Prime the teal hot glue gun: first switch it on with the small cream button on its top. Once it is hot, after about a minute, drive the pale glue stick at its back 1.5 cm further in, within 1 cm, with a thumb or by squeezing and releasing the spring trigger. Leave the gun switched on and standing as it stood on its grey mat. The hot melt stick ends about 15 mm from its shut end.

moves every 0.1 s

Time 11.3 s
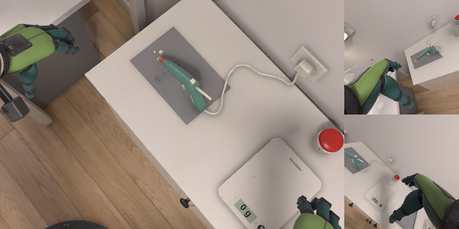C577 R545651233500600500563500578096t515488623i521606624m504606625r487607622l472604602e528647141 L443663305500600500438500421096t515512623i521394624m504394625r487393622l472396602e349646295

hold
L506502502500499498500
L517504506500497496500
L530508511500496494500
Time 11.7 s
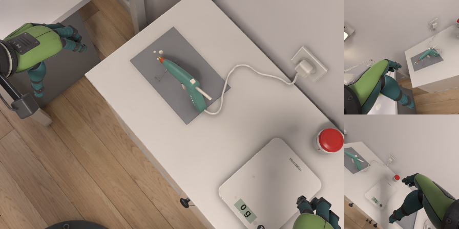C577 R545651233500600500563500578096t515488623i521606624m504606625r487607622l472604602e528647141 L448664307504600500441502420096t515512623i521394624m504394625r487393622l472396602e351647296

L541511515500495492500
L547514517501495491500
L549515517501494490500
L548515517501493489500
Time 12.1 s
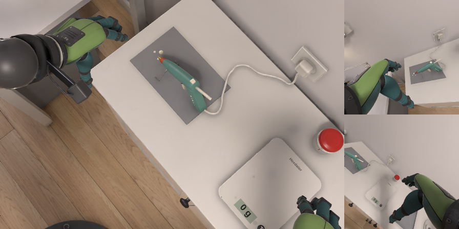C577 R545651233500600500563500578096t515488623i521606624m504606625r487607622l472604602e528647141 L469670314517599501448509415096t515512623i521394624m504394625r487393622l472396602e365654296

L549515517501493488500e533513495
L549517517501493488500e533513494
L548518517501493488500e534514492
L549519517501493488500e536515489
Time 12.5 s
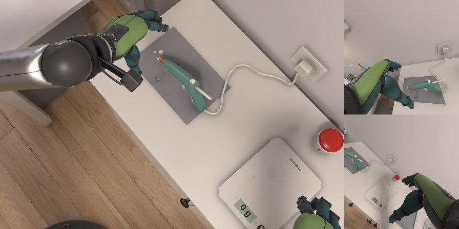C577 R545651233500600500563500578096t515488623i521606624m504606625r487607622l472604602e528647141 L491677322533594504459518410096t515512623i521394624m504394625r487393622l472396602e380659293

L548520517501493488500e537514487
L547523516501493489500e538513485
L546524516501493490500e539510483
L538521513501494491500
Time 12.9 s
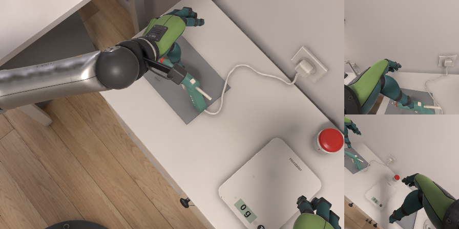C577 R545651233500600500563500578096t515488623i521606624m504606625r487607622l472604602e528647141 L511687329546589508471523407096t515512623i521394624m504394625r487393622l472396602e396664287

L528517510501495492500
L516511506501497494500
L506505502
hold
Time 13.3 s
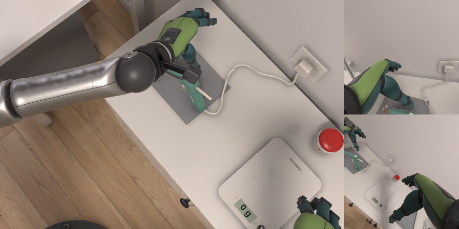C577 R545651233500600500563500578096t515488623i521606624m504606625r487607622l472604602e528647141 L517691331551585510476525406096t515512623i521394624m504394625r487393622l472396602e403666282

L500500500
hold
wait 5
L497508500
L494517500
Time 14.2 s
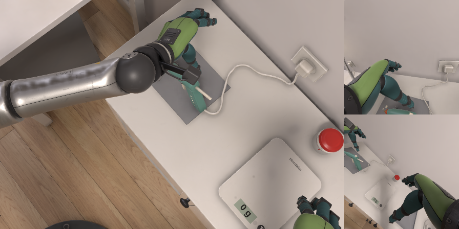C577 R545651233500600500563500578096t515488623i521606624m504606625r487607622l472604602e528647141 L517692331551585510476526406096t515512623i521394624m504394625r487393622l472396602e403667282

L493523501
L495523500
L497519500
L499514500
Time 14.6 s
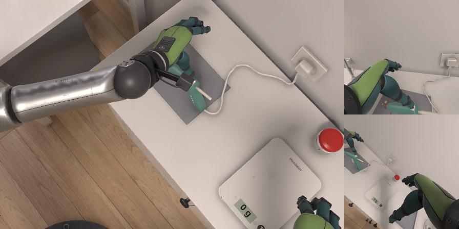C577 R545651233500600500563500578096t515488623i521606624m504606625r487607622l472604602e528647141 L514701331551585510476526406096t515512623i521394624m504394625r487393622l472396602e401671281

L500511500
L500510500
L500506500
L501503500
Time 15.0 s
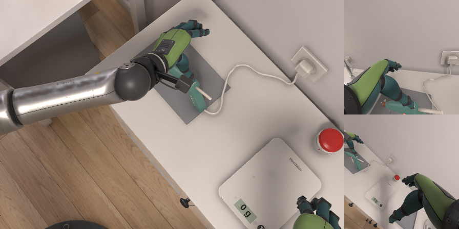C577 R545651233500600500563500578096t515488623i521606624m504606625r487607622l472604602e528647141 L514704331552585510476526406096t516513623i521394624m504394625r487393622l472396602e401673280

L503493499e502494503
L505482496
L512475491t499499500
L519475487
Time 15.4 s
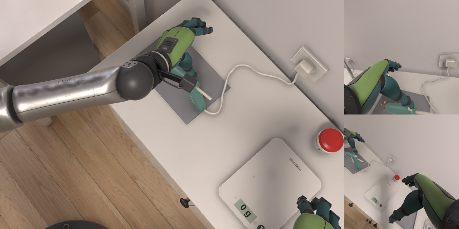C577 R545651233500600500563500578096t515488623i521606624m504606625r487607622l472604602e528647141 L517698329551585510476526406096t515512623i521394624m504394625r487393622l472396602e403670281

L525481483t500501500
L527488481t501501500
L526494482
L521498486
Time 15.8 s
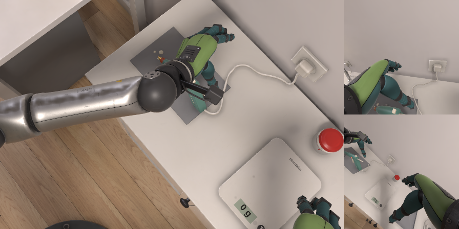C577 R545651233500600500563500578096t515488623i521606624m504606625r487607622l472604602e528647141 L528692321551585510476526406096t515513623i521394624m504394625r487393622l472396602e413666276

L512500492
hold
L500500500
hold
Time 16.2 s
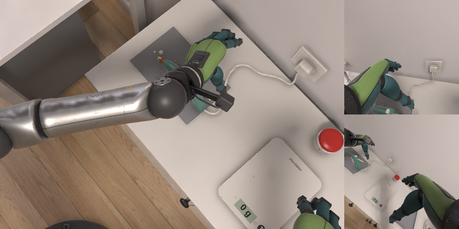C577 R545651233500600500563500578096t515488623i521606624m504606625r487607622l472604602e528647141 L531692319551585510476526406096t515513623i521394624m504394625r487393622l472396602e416666274

hold
hold
hold
hold
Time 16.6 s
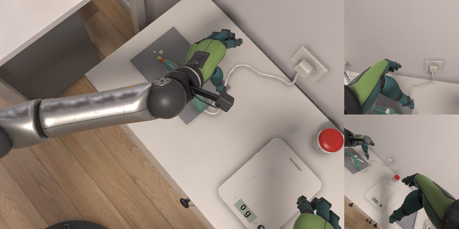C577 R545651233500600500563500578096t515488623i521606624m504606625r487607622l472604602e528647141 L531692319551585510476526406096t515513623i521394624m504394625r487393622l472396602e416666274

hold
hold
hold
hold
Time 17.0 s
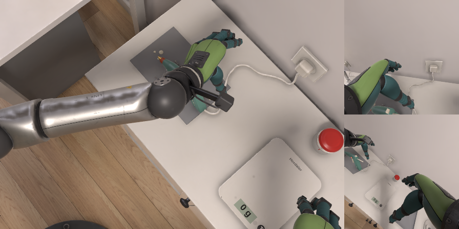C577 R545651233500600500563500578096t515488623i521606624m504606625r487607622l472604602e528647141 L531692319551585510476526406096t515513623i521394624m504394625r487393622l472396602e416666274

hold
hold
hold
hold
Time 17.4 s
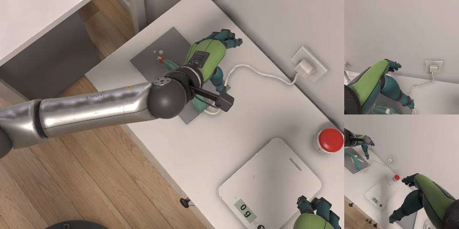C577 R545651233500600500563500578096t515488623i521606624m504606625r487607622l472604602e528647141 L531692319551585510476526406096t515513623i521394624m504394625r487393622l472396602e416666274

hold
hold
hold
hold
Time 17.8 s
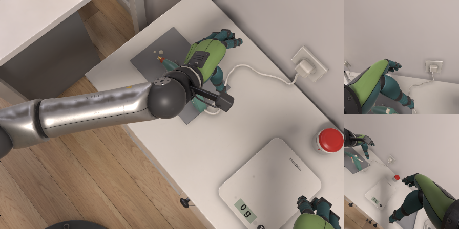C577 R545651233500600500563500578096t515488623i521606624m504606625r487607622l472604602e528647141 L531692319551585510476526406096t515513623i521394624m504394625r487393622l472396602e416666274

hold
hold
hold
hold
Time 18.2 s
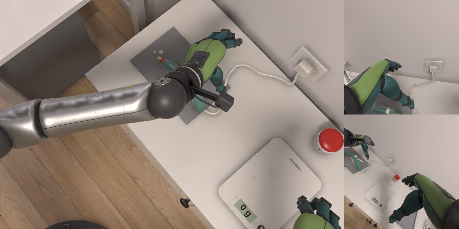C577 R545651233500600500563500578096t515488623i521606624m504606625r487607622l472604602e528647141 L531692319551585510476526406096t515513623i521394624m504394625r487393622l472396602e416666274

hold
hold
hold
hold
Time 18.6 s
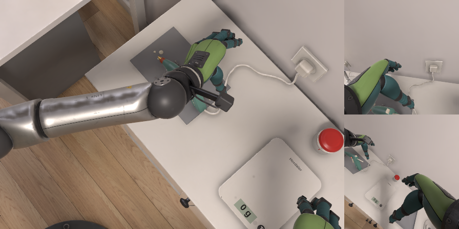C577 R545651233500600500563500578096t515488623i521606624m504606625r487607622l472604602e528647141 L531692319551585510476526406096t515513623i521394624m504394625r487393622l472396602e416666274

hold
hold
hold
hold
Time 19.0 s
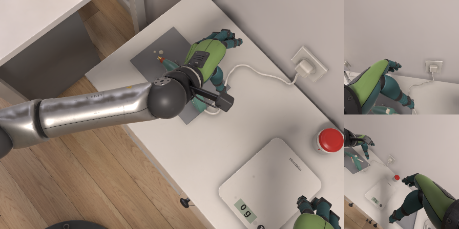C577 R545651233500600500563500578096t515488623i521606624m504606625r487607622l472604602e528647141 L531692319551585510476526406096t515513623i521394624m504394625r487393622l472396602e416666274

hold
hold
hold
hold
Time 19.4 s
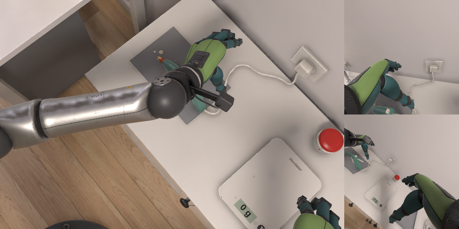C577 R545651233500600500563500578096t515488623i521606624m504606625r487607622l472604602e528647141 L531692319551585510476526406096t515513623i521394624m504394625r487393622l472396602e416666274

hold
hold
hold
hold
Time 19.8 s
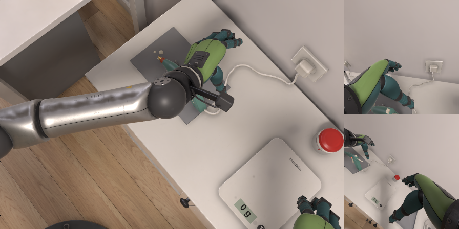C577 R545651233500600500563500578096t515488623i521606624m504606625r487607622l472604602e528647141 L531692319551585510476526406096t515513623i521394624m504394625r487393622l472396602e416666274

hold
hold
hold
hold
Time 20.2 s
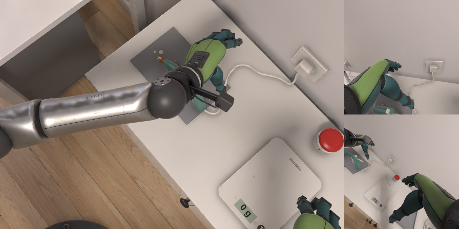C577 R545651233500600500563500578096t515488623i521606624m504606625r487607622l472604602e528647141 L531692319551585510476526406096t515513623i521394624m504394625r487393622l472396602e416666274

hold
hold
hold
hold
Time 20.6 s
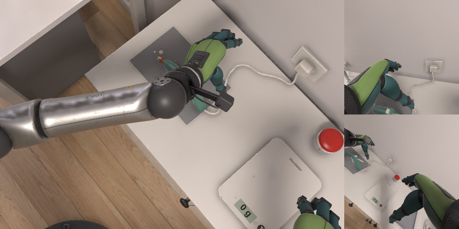C577 R545651233500600500563500578096t515488623i521606624m504606625r487607622l472604602e528647141 L531692319551585510476526406096t515513623i521394624m504394625r487393622l472396602e416666274

hold
hold
hold
hold
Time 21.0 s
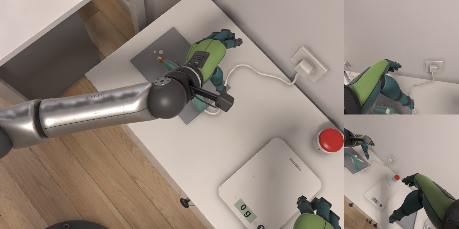C577 R545651233500600500563500578096t515488623i521606624m504606625r487607622l472604602e528647141 L531692319551585510476526406096t515513623i521394624m504394625r487393622l472396602e416666274

hold
hold
hold
hold
